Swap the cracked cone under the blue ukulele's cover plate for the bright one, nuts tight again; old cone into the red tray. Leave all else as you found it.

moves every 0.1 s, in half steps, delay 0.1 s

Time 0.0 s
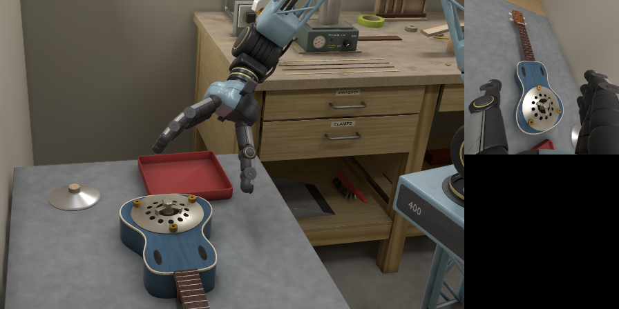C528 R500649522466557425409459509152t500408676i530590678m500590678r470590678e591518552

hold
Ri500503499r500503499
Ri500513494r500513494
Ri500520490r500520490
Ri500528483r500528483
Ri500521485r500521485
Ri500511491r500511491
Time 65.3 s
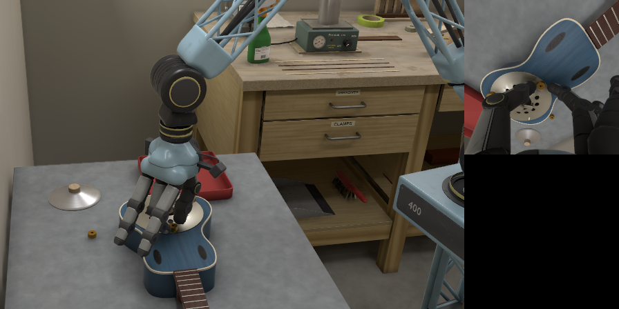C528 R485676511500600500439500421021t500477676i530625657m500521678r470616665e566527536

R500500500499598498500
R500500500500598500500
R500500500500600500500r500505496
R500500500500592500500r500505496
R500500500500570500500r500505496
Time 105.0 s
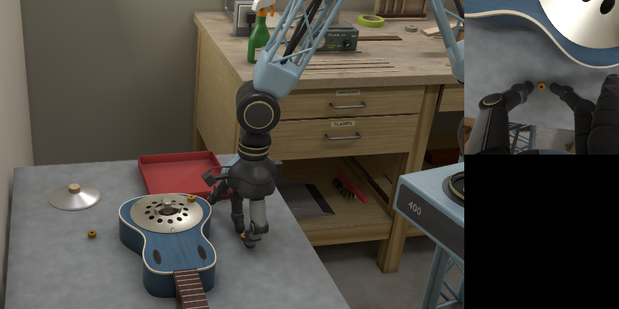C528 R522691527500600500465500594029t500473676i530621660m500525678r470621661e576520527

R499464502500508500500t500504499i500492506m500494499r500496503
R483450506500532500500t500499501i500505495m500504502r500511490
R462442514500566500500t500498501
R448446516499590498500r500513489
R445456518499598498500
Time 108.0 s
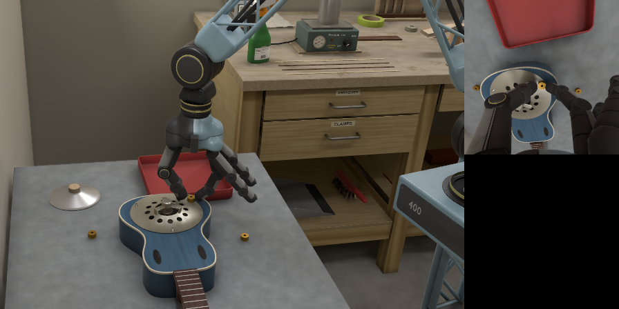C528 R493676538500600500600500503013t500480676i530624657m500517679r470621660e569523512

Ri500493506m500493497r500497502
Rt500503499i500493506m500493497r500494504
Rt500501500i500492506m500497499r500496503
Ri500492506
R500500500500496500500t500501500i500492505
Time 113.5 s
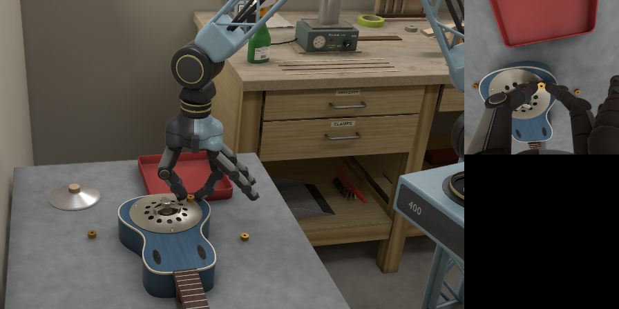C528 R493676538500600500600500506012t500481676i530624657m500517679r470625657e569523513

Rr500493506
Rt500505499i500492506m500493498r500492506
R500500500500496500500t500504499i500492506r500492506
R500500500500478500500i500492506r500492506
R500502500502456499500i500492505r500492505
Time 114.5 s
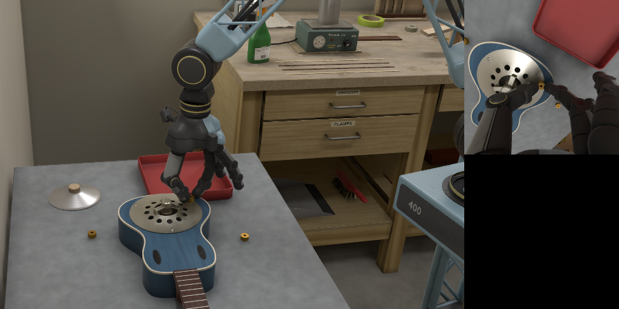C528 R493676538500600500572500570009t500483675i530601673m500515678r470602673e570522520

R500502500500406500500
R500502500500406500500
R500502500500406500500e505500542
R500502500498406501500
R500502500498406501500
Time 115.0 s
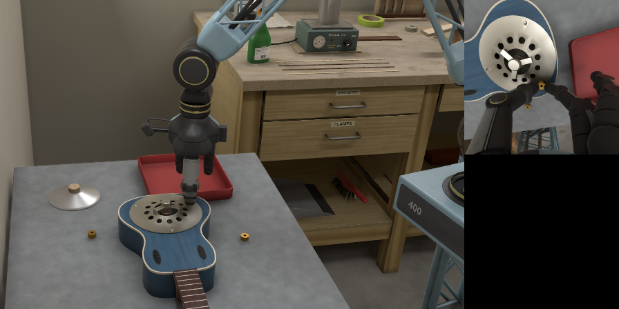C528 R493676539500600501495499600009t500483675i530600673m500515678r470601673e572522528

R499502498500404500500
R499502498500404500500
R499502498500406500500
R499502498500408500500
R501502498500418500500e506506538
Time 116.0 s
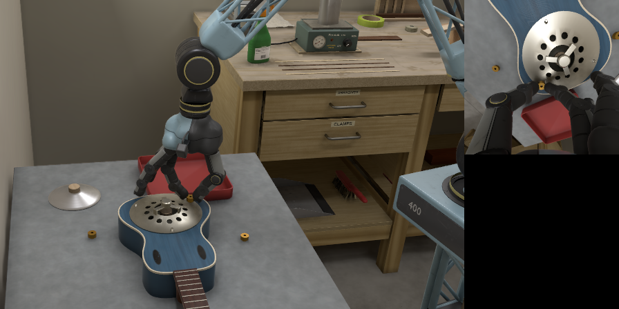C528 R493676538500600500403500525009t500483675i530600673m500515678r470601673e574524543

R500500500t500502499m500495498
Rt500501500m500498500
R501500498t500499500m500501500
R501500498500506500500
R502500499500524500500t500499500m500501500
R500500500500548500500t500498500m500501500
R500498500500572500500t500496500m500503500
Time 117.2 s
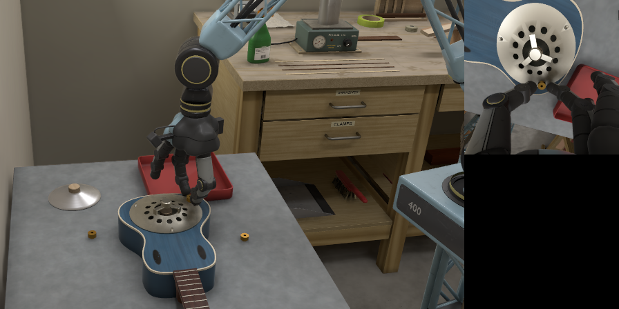C528 R493676538500600500454500589018t500479675i530602672m500520678r470603672e573523533

R501498502500596500500t500499501i500513491r500513490
R499496498500596500500i500509493r500509493
R499498498500596500500t500499500i500507495r500506495
R502498499500598500500i500505496e496500470
R502500499499598498500
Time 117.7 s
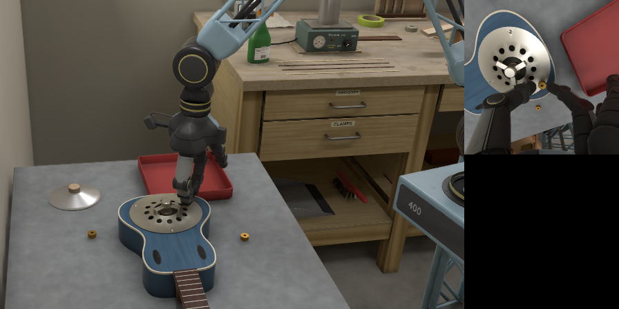C528 R493675538500600500538500592020t500477676i530622659m500521678r470623658e572522524

R500500500499596498500r500501499
R500502500500596500500
R500504500500592500500
R500504500500574500500
R500502500499552498500t500501500m500498500
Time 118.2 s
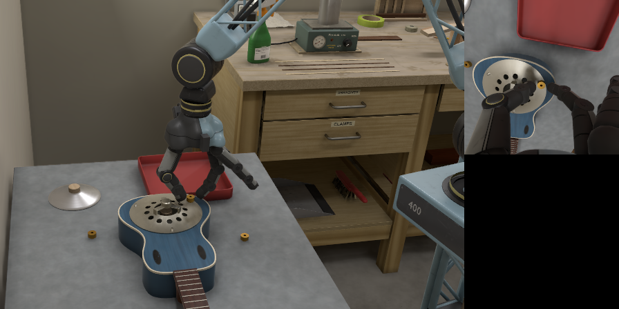C528 R493675538500600500595501530020t500477675i530625657m500521678r470624657e570522516

R500500500500528500500t500504500m500495500
hold
Rt500504500m500495500
Rt500501500m500499500
Rt500501499i500498502m500495498r500498502
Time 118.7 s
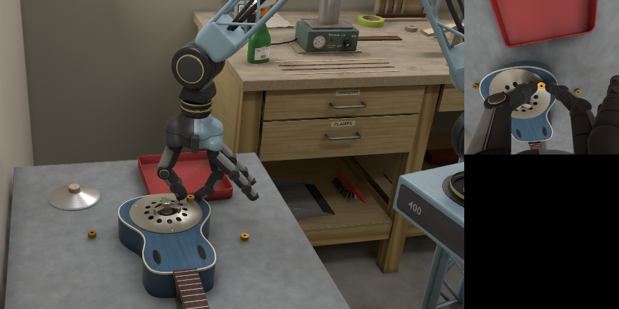C528 R493676538499600500600501506012t500481675i530625657m500517678r470624657e570523513

Rt500502499i500494505m500494497r500493506
Rt500501499i500493506m500496498r500493506
R500500500500496500500t500502500m500496499r500492506
R500502500502478499500i500494504r500493505e500500515
R500502500502454499500r500494504
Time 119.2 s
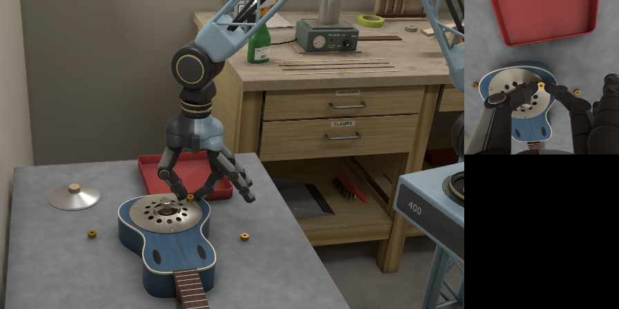C528 R493676538500600500600500508011t500481675i530618663m500515678r470616664e570523513

R501502502500430500500i500496503r500496503
R500502500500414500500i500496503r500497502
R498502501500408500500t500502499i500495503m500495498r500497502
R498502501500406500500i500495503m500494498r500496503
R498502501500406500500t500503499i500494503m500493498r500495503
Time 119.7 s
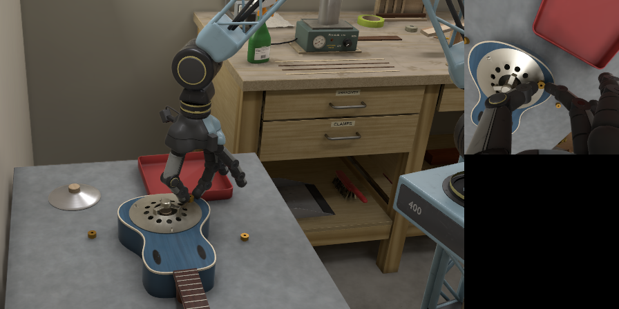C528 R493676538500600500571500570010t500482675i530610668m500515677r470610668e570522520

R500500500500406500500t500503499i500494504r500494504
R500500500500406500500i500494504r500495503e506500540
R500502500500406500500i500495503r500495503
R499502498498406501500
R499502498498406501500
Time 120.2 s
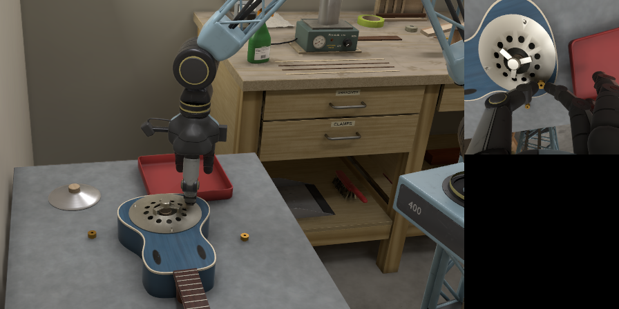C528 R493676539500600501494500600009t500482675i530602673m500515678r470603673e572522529

R499502498501406502500i500499501r500498501
R499502498501406502500
R501502498500406500500e504504540
R501502498500410500500i500499500
R501502498500418500500
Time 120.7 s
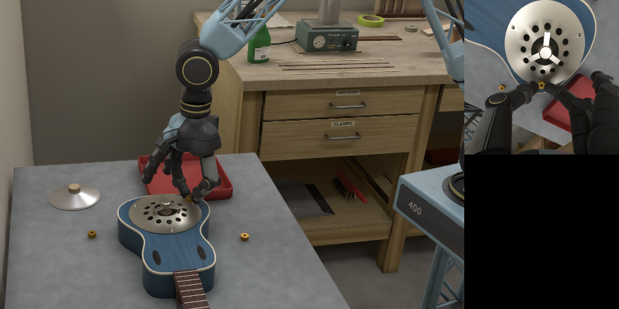C528 R493676539500600501421500562009t500483675i530601674m500515678r470601674e573523537

R501502498500432500500
R499502498499460498500
hold
hold
hold
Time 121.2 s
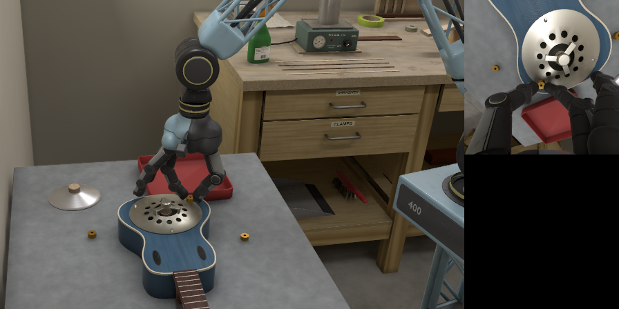C528 R493676538500600500403500526009t500482675i530600674m500514678r470601674e573524542

R501500498t500501500m500497499
Rt500499500m500499500
R501500498500500500500m500501500
R502500499500504500500t500499500
R501500498500524500500t500499500m500501500
R501498498500548500500t500498500m500501500
R499498498500572500500t500497500m500503500
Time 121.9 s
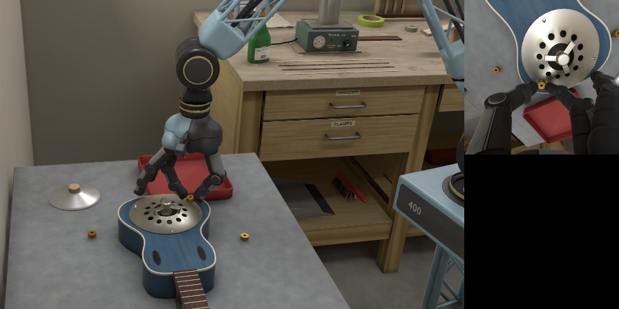C528 R493676538500600500405500532012t500481675i530600674m500517678r470601674e573524541

R500500500498588501500t500498500m500503499e497496474
R500500500498596501500
R501500502500596500500t500499500i500509495m500502500r500509495
R499500498500596500500i500515491r500516490
R499500498500596500500t500498501i500518488r500516489e496498468
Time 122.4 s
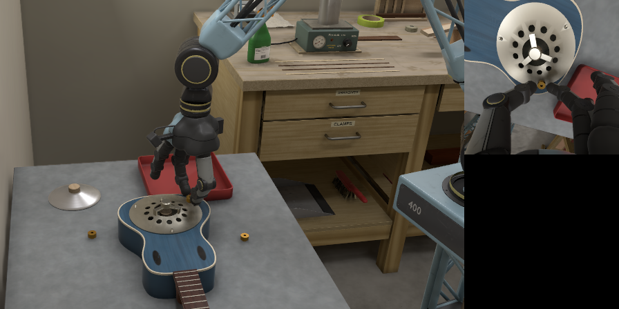C528 R493675538500600500454500589018t500479675i530602673m500520677r470602673e573522533

R501498502499598498500i500514490r500513490
R501496502499598498500i500510492r500510492
R500498500500596500500i500506495
R499500498500596500500i500504497r500504497
R502500499500596500500e496502470
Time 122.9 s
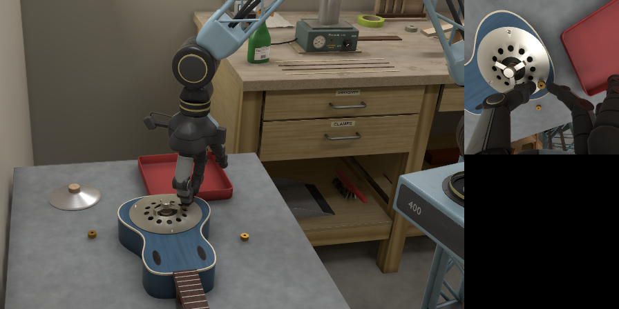C528 R493675538500600500539500592020t500477676i530622659m500520678r470623658e572522525

R500500500499596498500
R500502500499596498500
R499504498500592500500
R500504500502574499500
R501502502502552499500t500502500m500499500
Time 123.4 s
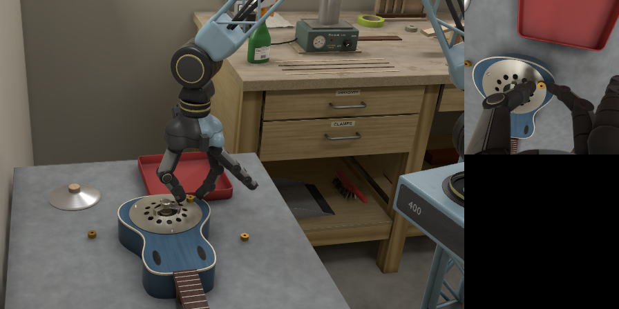C528 R493675538500600499595500530020t500477676i530625657m500520678r470624657e570523516

R500500500500528500500t500506500m500496500
hold
Rm500496500
Rt500502499m500498499
Rt500504498i500496503m500495498r500497503
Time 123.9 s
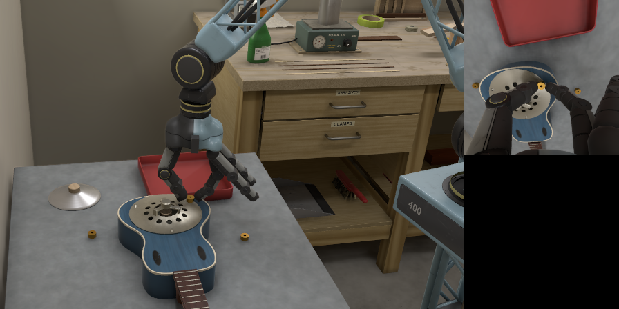C528 R493676538500600500600500506013t500481676i530625657m500517678r470624657e570523513

Ri500492506r500493506
Rt500506498i500492506m500494498r500491508
R500502500500496500500i500492506r500492506
R500502500500478500500i500492506r500494505
R501502502500454500500i500492505r500497502e502498524
R501502502500430500500i500492505m500494498
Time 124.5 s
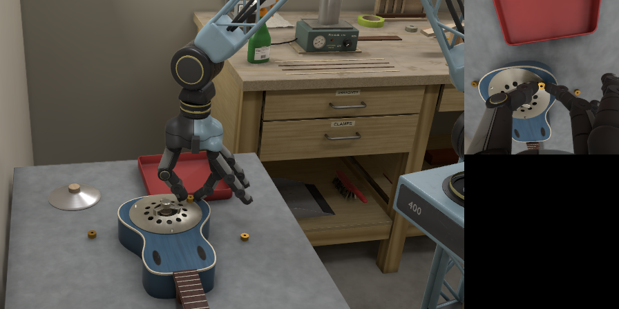C528 R493676538500600500599500512010t500482676i530613666m500516677r470612668e570523513

R501502502500414500500i500492505r500499500
R500502500500406500500i500493504r500497502
R500502500500404500500i500494503r500495503
R500502500501404502500r500494503e506500538
R500502500501406502500
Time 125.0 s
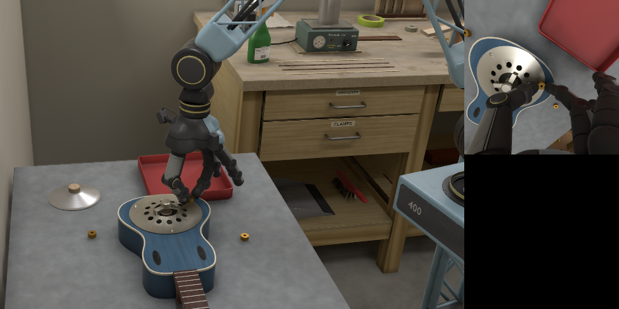C528 R493676538500600500565500576010t500482676i530602673m500516677r470609669e571522521

R501502502500406500500r500496502
R500502500500404500500r500495502
R500502500500404500500e504502538
R500502500501404502500
R500502500500406500500
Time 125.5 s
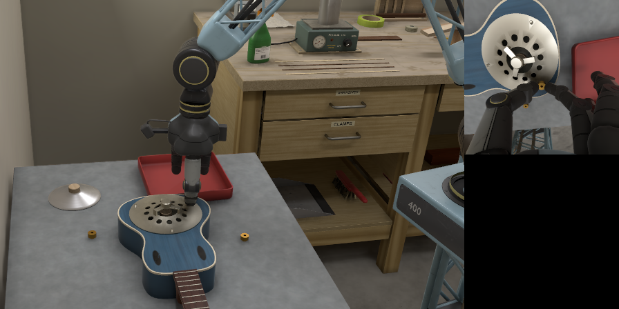C528 R493676538500600500487500599010t500483676i530600673m500516677r470600673e572522530

R500502500500406500500
R500502500500404500500e502504541
R500502500500406500500
R500502500500416500500
R500502500500430500500
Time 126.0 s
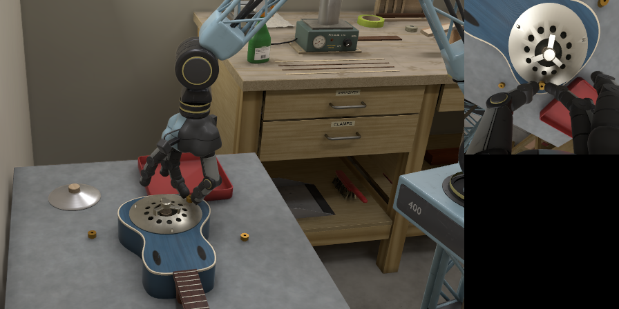C528 R493676538500600500417500556009t500483675i530600673m500516677r470599673e573523539

R500502500500458500500
hold
hold
R500500500t500502499m500496499
Rt500501500m500498500
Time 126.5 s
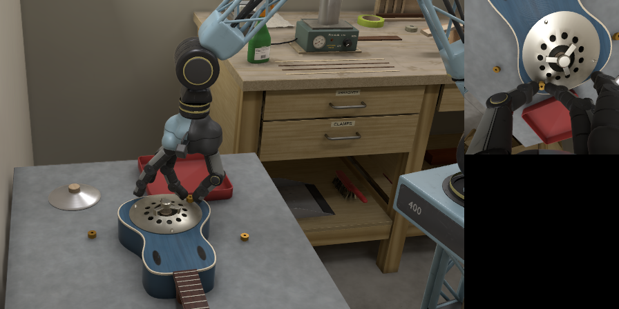C528 R493676538500600500403500526009t500483675i530600673m500515677r470599673e573524542

Rt500499500m500501500
R500500500500504500500
R501500502500522500500t500499500m500501500
R501500502500546500500t500499500m500501500
R500500500500572500500t500497500m500503500
R500500500500588500500t500497500m500503500e499496471
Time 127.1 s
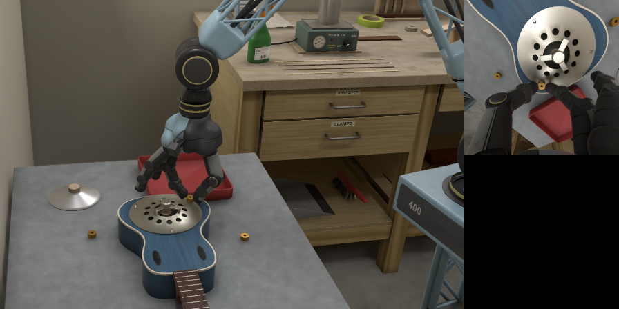C528 R493676538500600500412500547013t500481676i530600673m500518677r470599673e573523541

R500500500500596500500t500497500
R501500502500598500500t500497500i500507496m500501500r500507496
R500500500500596500500t500498500i500514492r500516491
R499498498500596500500i500515491r500518489
R500498500500596500500i500513491m500501501r500516489e498496469
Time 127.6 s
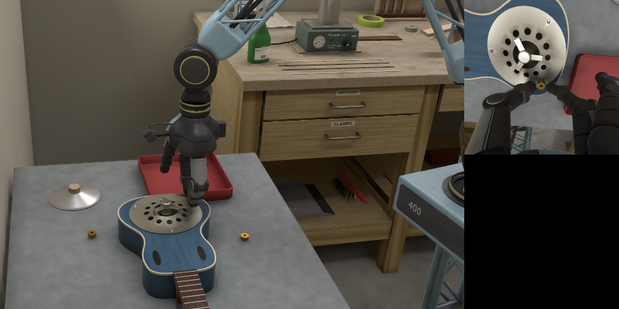C528 R493676538500600500478500598019t500477676i530610668m500520677r470610668e572523532

R500496500500596500500i500511491r500510492
R500498500500596500500i500509493r500506495
R500500500500598500500r500504497
R502502499499598498500
R500502500499596498500e494502470
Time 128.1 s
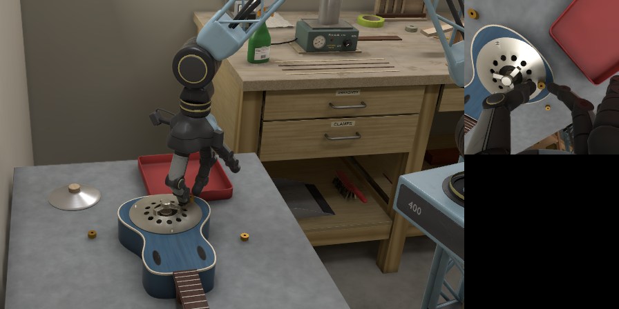C528 R493675538500600500562500579020t500477676i530625657m500521678r470625657e571522523

R500502500500596500500
R500502500500592500500
R499502498500574500500
R500502500500552500500t500502500m500498500
R501502502500528500500t500505500m500494500
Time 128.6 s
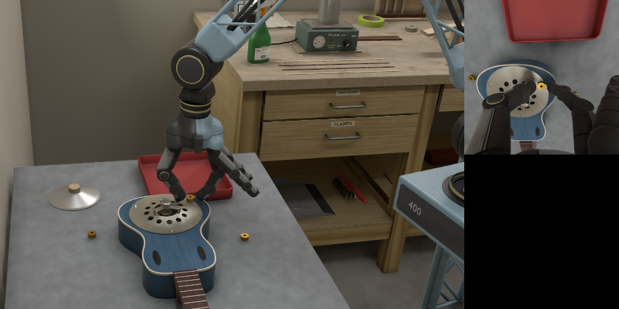C528 R493676538500600500599500514020t500477676i530625657m500521678r470625657e570523515

hold
R500500500t500501500m500498499
Rt500503499i500499501m500495498r500498501
Rt500504498i500494505m500492497r500494505
Ri500491507r500493506
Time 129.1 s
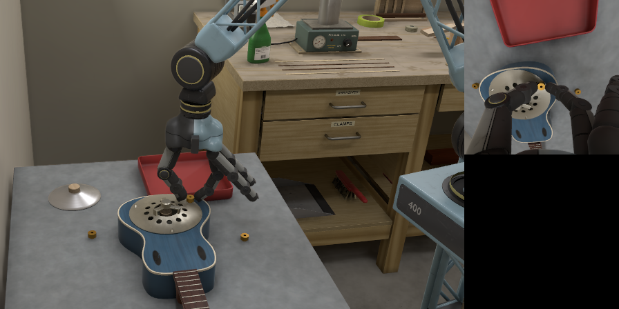C528 R493676538500600500600500506013t500481676i530624658m500517678r470623659e570523514

Rt500505499i500492507r500492506
R500500500500496500500t500504499i500492506r500492506
R500500500500478500500i500492506r500492506
R500500500500454500500r500492505
R500502500500430500500i500495503r500492505e502498531
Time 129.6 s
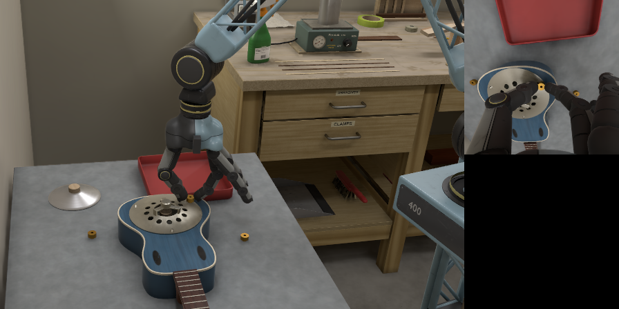C528 R493676538500600500599500516011t500481676i530611668m500516678r470612667e570523514

R500502500502414499500
R500502500500408500500i500497501r500494503
R499502498500406500500i500496502
R500500500500406500500i500495503r500496502
R500500500500406500500i500495503e506500538
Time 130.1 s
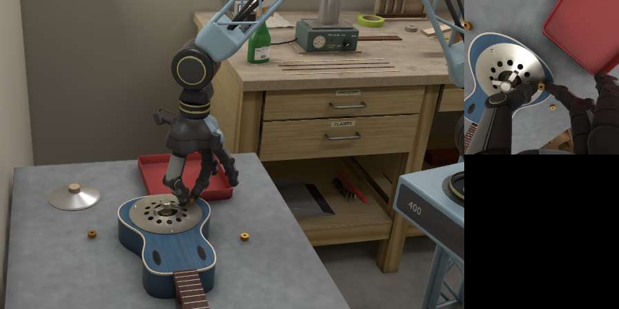C528 R493676538500600500559500581011t500481676i530605671m500516678r470602673e570522522

R502502499500406500500
R502502499501406502500
R502500499501406502500
R500500500500406500500
R500502500500406500500e502504541
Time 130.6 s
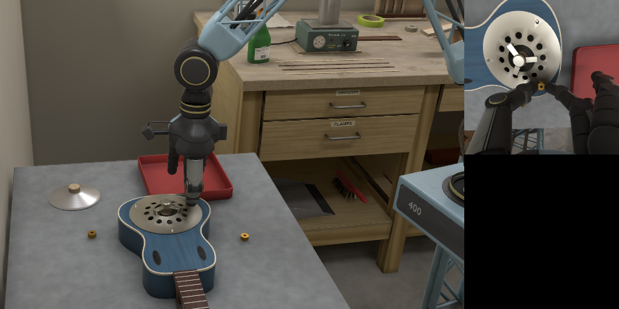C528 R493676538500600500478500597011t500481676i530601674m500516678r470601673e572522530

R500502500500406500500
R500500500500408500500
R500502500500410500500
R500502500500418500500
R500500500500432500500
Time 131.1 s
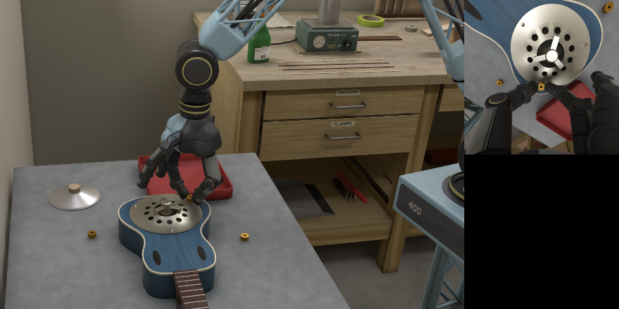C528 R493676538500600500413500549011t500481676i530601674m500516678r470601674e573523539

R500500500500460500500
hold
R500502500500498500500
hold
Rt500503499m500496499
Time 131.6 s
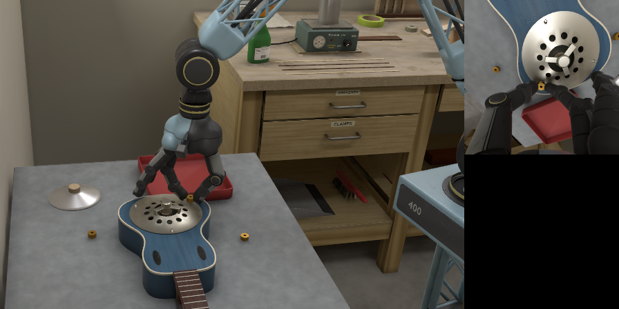C528 R493676538500600500403500526011t500481676i530601674m500516678r470601674e573524542

R501500502t500501500m500498500
R500498500t500499500m500501500
hold
R500500500500504500500t500499500e502500506
R501500502500524500500t500499500m500501500
R502498501500548500500t500497500m500503500
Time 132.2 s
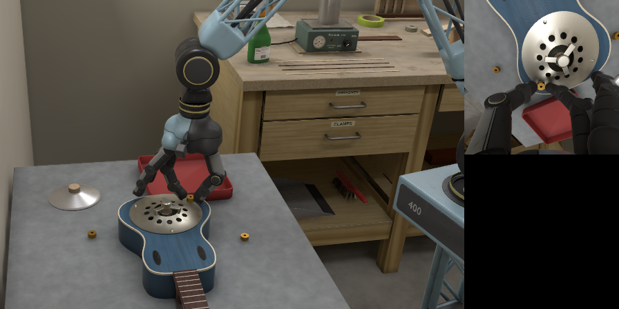C528 R493676538500600500404500528014t500480676i530601674m500517678r470601674e573524543

R502498499500572500500t500496500
R499500498500588500500t500498500i500506497r500506497
R500500500500596500500i500514491m500502500r500514491
R500500500500596500500i500516490r500516490e496496470
R500500500500596500500i500514490r500515489
